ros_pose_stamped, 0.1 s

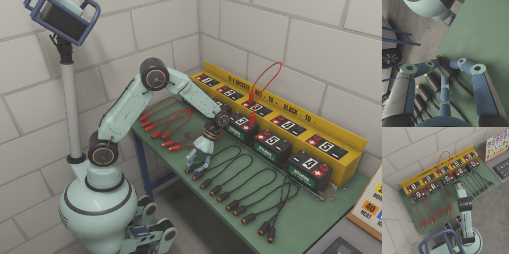R 261 -198 19, -65 -1 -76, 76 2 -65, 26, tips 0 -23 147, 17 9 146, -18 9 146. Base. Camera -265 -962 949, 46 65 -61, 79 -61 -5
pose: {position: {x: 0.2606, y: -0.1982, z: 0.0189}, orientation: {x: -0.656, y: -0.671, z: 0.245, w: 0.244}}
gripper: {position: 0.0262}
thumb: {thumb_x: 0.0000, thumb_y: -0.0233, thumb_z: 0.1465}
index: {index_x: 0.0172, index_y: 0.0087, index_z: 0.1457}
middle: {middle_x: -0.0185, middle_y: 0.0092, middle_z: 0.1458}
base: {forward: 0.0000, left: 0.0000, turn_left: 0.000}

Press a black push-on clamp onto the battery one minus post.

pose: {position: {x: 0.2609, y: -0.1979, z: 0.0165}, orientation: {x: -0.657, y: -0.672, z: 0.242, w: 0.242}}
gripper: {position: 0.0111}
thumb: {thumb_x: 0.0000, thumb_y: -0.0154, thumb_z: 0.1439}
index: {index_x: 0.0119, index_y: 0.0071, index_z: 0.1433}
middle: {middle_x: -0.0134, middle_y: 0.0077, middle_z: 0.1436}
base: {forward: -0.0002, left: -0.0001, turn_left: 0.000}
